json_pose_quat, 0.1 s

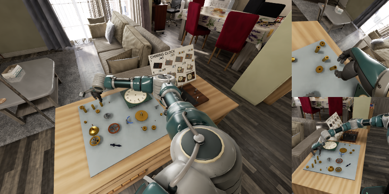R 676 -233 85, -1 -1 -100, 100 -2 -1, 31, tips 15 24 125, 24 70 126, 7 70 126, -10 40 66, -21 39 59. Base. Head -49 47. Camera 107 -64 649, 45 -51 -74, -75 -66 0
{"arm": {"position": [0.676, -0.233, 0.085], "rotation": [0.000, -0.712, -0.702, 0.004], "gripper": 0.031, "thumb": [0.015, 0.024, 0.125], "index": [0.024, 0.070, 0.126], "middle": [0.007, 0.070, 0.126], "ring": [-0.010, 0.040, 0.066], "little": [-0.021, 0.039, 0.059]}, "base": [0.000, 0.000, 0.000], "head": [-0.849, 0.822]}

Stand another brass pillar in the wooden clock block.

{"arm": {"position": [0.677, -0.234, 0.084], "rotation": [0.000, -0.713, -0.701, 0.003], "gripper": 0.029, "thumb": [0.015, 0.026, 0.125], "index": [0.024, 0.068, 0.126], "middle": [0.007, 0.068, 0.126], "ring": [-0.010, 0.040, 0.065], "little": [-0.022, 0.039, 0.059]}, "head": [-0.847, 0.822]}
